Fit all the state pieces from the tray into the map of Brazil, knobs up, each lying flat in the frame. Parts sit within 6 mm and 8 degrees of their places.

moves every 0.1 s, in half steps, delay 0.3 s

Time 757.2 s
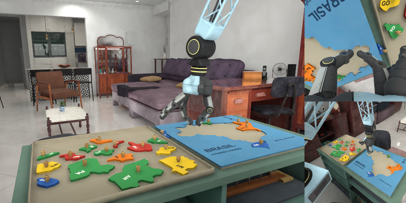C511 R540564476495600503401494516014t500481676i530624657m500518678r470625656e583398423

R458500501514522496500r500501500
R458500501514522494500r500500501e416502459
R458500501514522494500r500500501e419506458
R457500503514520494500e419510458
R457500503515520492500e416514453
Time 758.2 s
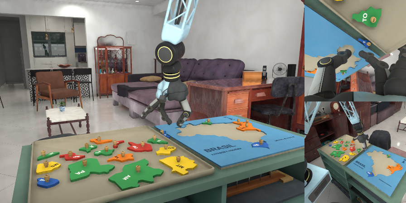C511 R519564478510595528415494552021t500477676i530624657m500521678r470623658e541401402

R460506502514522490500
R464510501512520489500
R472514504509518490500
R480514502509514492500
R489508501506508495500
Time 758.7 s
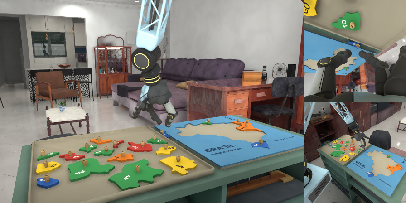C511 R509565479523591535425494566021t500477676i530624657m500521678r470623658e525409391

R496502499503504497500
hold
hold
R500500500
R503506503
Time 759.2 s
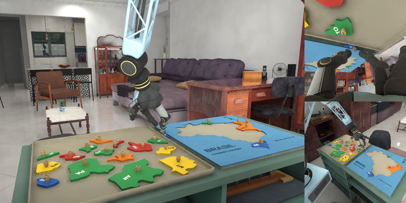C511 R506567479531588537431494573021t500477676i530624657m500521678r470623658e515417386

R506516506
R510522509498500499500
R510524509
R510524509
R506520506
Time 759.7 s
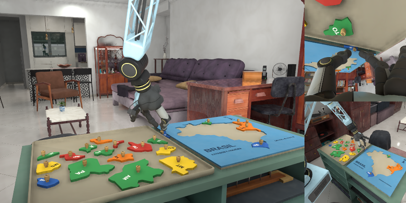C511 R506569480531588537431494572021t500477676i530624657m500521678r470623658e515418387

R505514504
R506510502
R506510502498502499500m500502502
hold
Rm500503503
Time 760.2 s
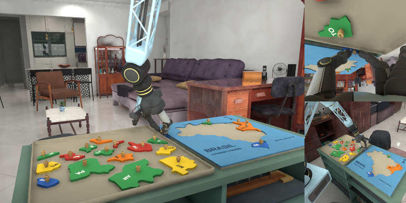C511 R508573482531588537431494572020t500477676i530624657m500520676r470623658e514421390

R503506499501502498500
R499498496504508499500
R497496495506514502500m500504503
R499498497510518503500
R502500501512520502500
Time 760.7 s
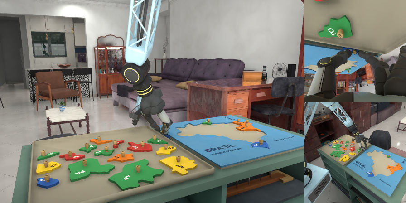C511 R508573482531588537432493573019t500477676i530624657m500520677r470623658e514421390

R501502498514518502500m500499499
R502504501510514501500
R505510504
R505510506502502501500m500499499
R503506503
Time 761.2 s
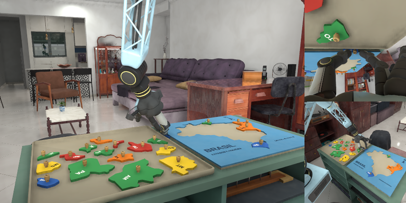C511 R508573481535585540445484582022t500477676i530624657m500522679r470623658e509425384

R500500500500500500500
R500502500
hold
hold
Rt500502500m500498500
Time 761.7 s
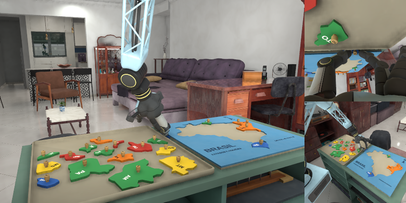C511 R509574482536584540447483583021t500477676i530624657m500521678r470623658e507427383

Rt500505500m500495500
R500500500
Rt500505500m500495500
Rt500505500m500495500
Rt500503499m500496499r500501499
Rt500506497i500495504m500490496r500498502
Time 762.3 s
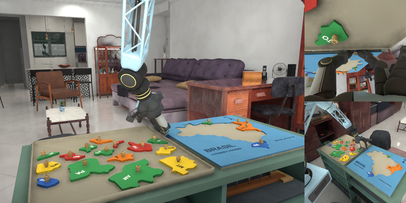C511 R509574482536584540447484583013t500480676i530624657m500517678r470623658e507427383

Rt500510496i500493506m500484493r500494505
Rt500508496i500492506m500487494r500491507
R500490500t500506498i500492506m500492497r500490507
R500480500t500505499i500492506m500494498r500494504
R500468500i500492505r500499501
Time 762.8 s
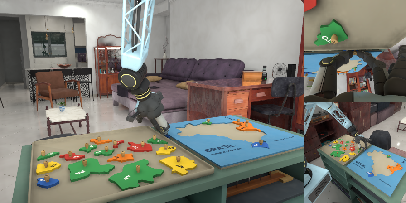C511 R509574482536584540447483583007t500483675i530619661m500513677r470619662e507427383

R503460499i500492505
R509444499499508502500i500492505
R520434496497516503500i500493504
R538454493494524505500t500505498i500493504m500492497r500501499
R549484490494530506500t500506497i500492504m500490496r500499500
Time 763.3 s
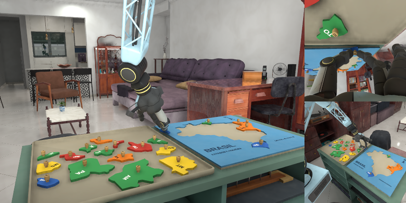C511 R509568482536584540447483583007t500483676i530608669m500514678r470608671e509422382

R554500489494532506500t500507497m500489495
R554500488496532507500t500504498i500495502m500493497
R556500488496532507500i500498501
R556500488496532507500i500500501r500506496
R555500490496530507500i500501500
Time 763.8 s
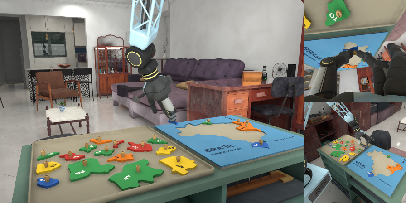C511 R520559479540588527470484594007t500483675i530597675m500514678r470603673e519412386

R556498488498532508500
R556498488497532510500
R556500488497532510500
R557500486498532508500
R554498488500532508500
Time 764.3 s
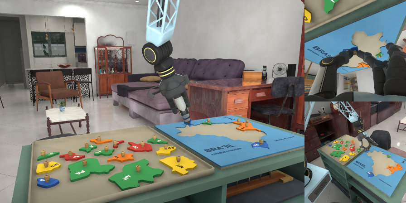C511 R535559476539591513501486599007t500483675i530597675m500514678r470604673e526408393

R556498488500530508500
R558500489500530508500i500501499
R557500486501532509500
R554500488501532509500
R556500488501530509500t500505498
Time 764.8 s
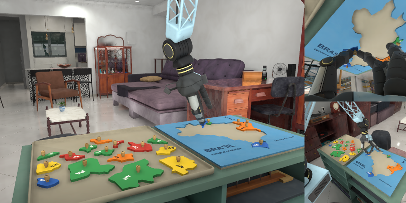C511 R550559472533594502530488595007t500483675i530597675m500514678r470604673e535403398

R559500487501532509500i500499501
R557498486502532507500
R557498486502530507500
R554500488504530508500
R557500486504532508500
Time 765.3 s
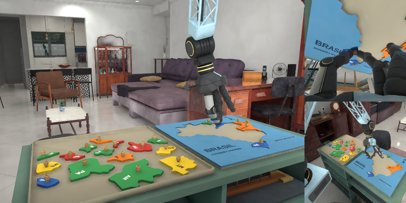C511 R564559469526597495555490583007t500483675i530598675m500514678r470604673e544399402

R557498486504532508500
R557500486504532508500i500501500
R557500486506532506500
R557502486506530506500
R555514486506530506500i500499500
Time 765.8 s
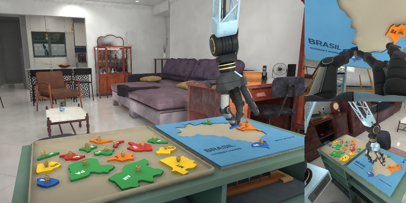C511 R580559464516598492579492560007t500483675i530597676m500514678r470604673e557394407

R553526485506532506500i500500499
R548526488507530504500
R542518488507528504500
R532512491505524504500
R521510494503518503500
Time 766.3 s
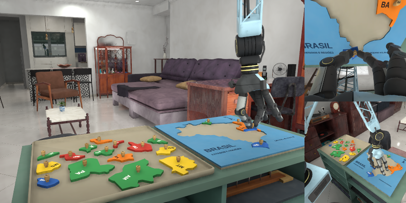C511 R595563461508599494594494534007t500483675i530597675m500514678r470604673e569393412

R509506499502510501500
hold
hold
hold
R500516500500502500500
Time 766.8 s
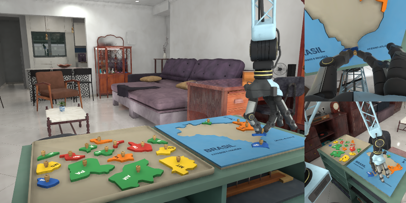C511 R601566459505600497598495518007t500483675i530598674m500514678r470604673e574393415

R500532500
R499534502
R499522502
R500514500500496500500
R500510500500492500500
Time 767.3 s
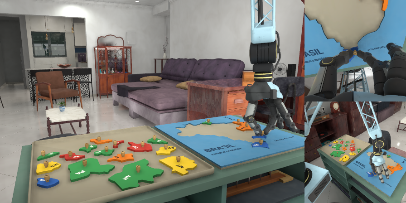C511 R601570459506600497598495517007t500483675i530598674m500514678r470604673e574396418

R500504500
hold
hold
hold
Rt500503499m500495498
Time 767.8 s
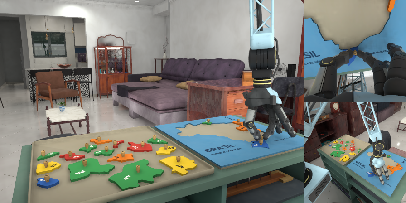C511 R601573459506600497598495521007t500483675i530598674m500514678r470604673e575398420

Rt500501500m500498500r500502499
Rt500499500m500501500r500501500
hold
Rt500499500
Rt500499500m500501500r500499501
Rt500497500i500502499m500504500r500501499
Rt500495500m500505500r500500501
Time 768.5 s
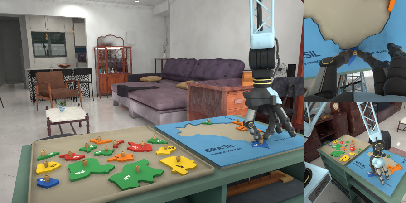C511 R601573459506600497598495521010t500482676i530598674m500515678r470605672e575398420

Rt500496500i500507496r500506496
Ri500514492r500512491
R500498500r500509494
R500484500i500510494r500507495
R501470498500498500500i500508494r500509493
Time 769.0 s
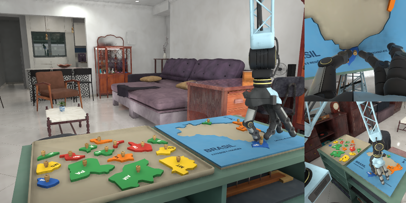C511 R600573459506600497598495521018t500478676i530600673m500520678r470607671e575398420

R495464496500490500500i500509493r500507494
R487466494500482500500i500508494r500507494
R470474489500472500500i500506496r500506495
R454484479500464500500i500504497r500505496
R443494476500460500500i500502498
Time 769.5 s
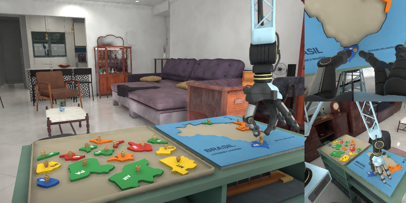C511 R600568459506600497597495524020t500477676i530617663m500521678r470618663e574394416

R439498475500460500500
R435500473500462500500
R436500472500462500500i500501499
R435500473500462500500
R435500473499462502500
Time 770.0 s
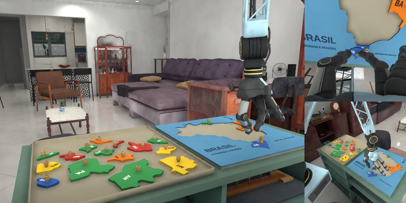C511 R586564453506600500582495556020t500477676i530624657m500521678r470624658e569388407

R435500473499462502500
R437500474501462503500
R436498472502460501500
R436498472500460500500
R435500473500462500500
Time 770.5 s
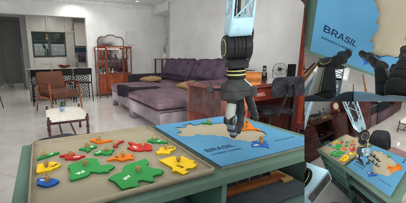C511 R569564446506600502557495582020t500477676i530624657m500521678r470624658e563387401

R437502474499462502500
R437500472499462502500
R436498472499462502500
R435500473500462500500
R437500474500462500500
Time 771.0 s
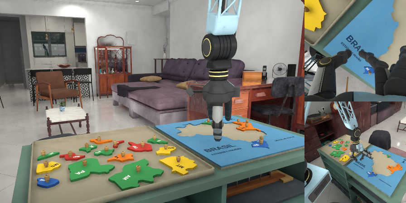C511 R553564440504600504527495596020t500477676i530624657m500521678r470624658e558386396

R435500473499462502500
R435500473499462502500
R437500474500460500500
R441500475500464500500
R463498484499478502500
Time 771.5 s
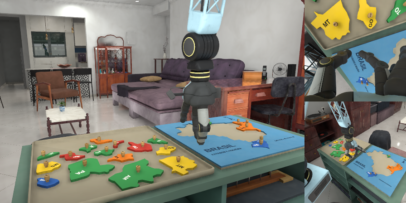C511 R535564432502600505491495599020t500477676i530624657m500521678r470624658e551386391

hold
R500500500
hold
R496500499500498500500
R474500490500484500500
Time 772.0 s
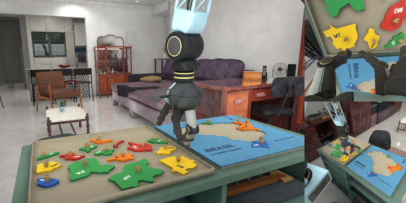C511 R524564428501600506467495594020t500477676i530624657m500521678r470624658e548387388

R450500478500470500500
R437500474500462500500
R435498473500460500500
R435498473499460502500
R435500473499462502500
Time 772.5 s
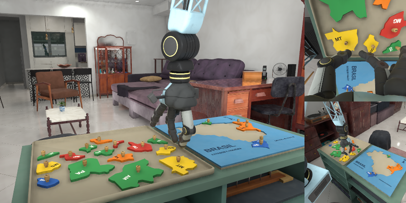C511 R518564425500600505457495590020t500477676i530624657m500521678r470624658e546387387

R435500473500462500500
R435500473500462500500
R435500473499462502500
R436500476499462502500
R437500474499462502500
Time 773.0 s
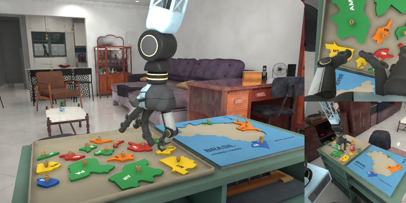C511 R500564418498600505427495568020t500477676i530624657m500521678r470624658e541389384

R436500472499460502500
R437500474500460500500
R436498476500462500500e488518513
R435500473499462502500e489520515
R436500476497462501500e484520512
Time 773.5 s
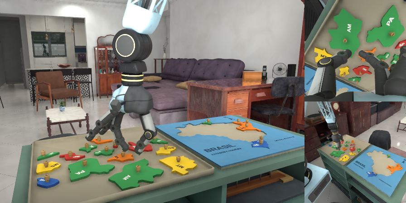C511 R481564410496600503406495534020t500477676i530624657m500521678r470624658e535394384

R435498473497462501500e481522509
R435500473500462500500e482524511
R437500474500462500500e482526511
R437500474499462502500
R435500473499462502500
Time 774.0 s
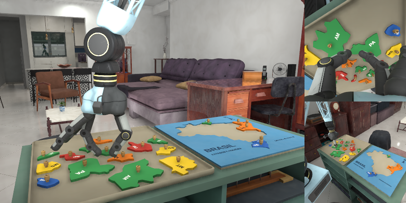C511 R465564404495600501400495502020t500477676i530624657m500521678r470624658e531398386

R435500473499462502500
R435504473500462500500
R439508475500460500500
R443512476499462502500
R452512481499464502500
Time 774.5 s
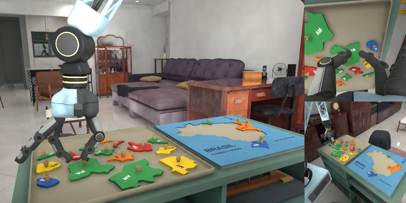C511 R448564397495600499406495466020t500477676i530624657m500521678r470624658e526406389

R464512487500470500500
R478510491500478500500
R489506495
R496500499499498502500
hold
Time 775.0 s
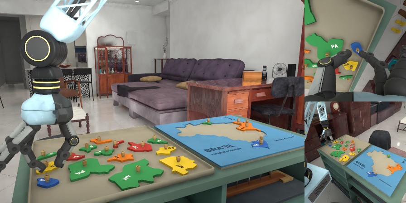C511 R434566391496600497423495437020t500477676i530624657m500521678r470624658e519416391

R502500501
R502500501500500500500
hold
R500506500
R500520500
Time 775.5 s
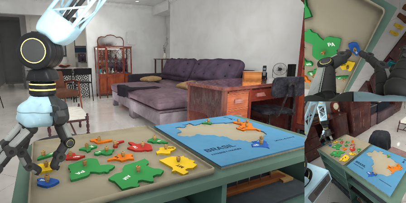C511 R432567390496600497426495433020t500477676i530624657m500521678r470624658e518417392

R500528500
R500526500
R502516501
R502506501
hold
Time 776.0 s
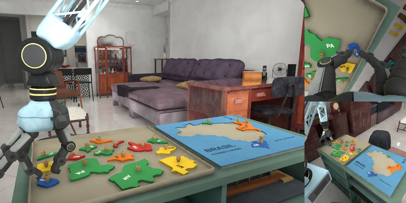C511 R432571390496600497426495433020t500477676i530624657m500521678r470624658e517420392

hold
Rt500503500m500497500
Rt500505500m500495500
hold
Rt500505500m500495500
Rt500502500m500499500
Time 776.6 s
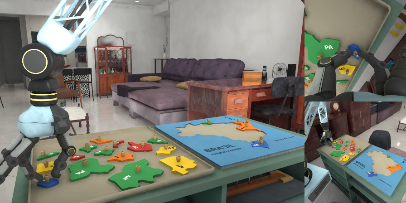C511 R432573390496600497426495433018t500478676i530624657m500519678r470624658e516421392

Rt500503499i500499501m500494498
Rt500507497i500495504m500488495r500496503
Rt500511495i500493506m500482492r500492507
R500492500i500492506m500484493r500490508
R500476500i500492506r500492506
R504462501500504500500i500492506r500494504
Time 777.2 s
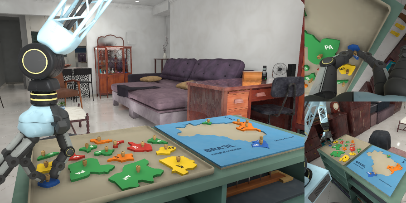C511 R432573390496600497426495433008t500483676i530623658m500514678r470623659e516421392

R513456504500510500500i500492505r500494504
R531460514500520500500i500492505r500494504
R555468526498530499500i500492505r500494504
R575480534498536499500i500492505
R588492540500538500500i500492504r500498501
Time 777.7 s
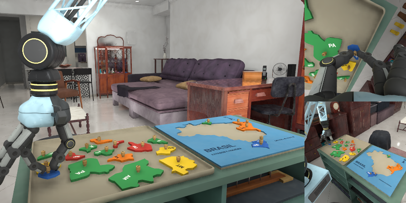C511 R434565391495600497422495437006t500484675i530610668m500513677r470609669e521413391

R592498541501538498500i500492504
R594500542501538498500i500493503
R593502544498538499500r500498501
R593500544498538499500
R593500544501538498500
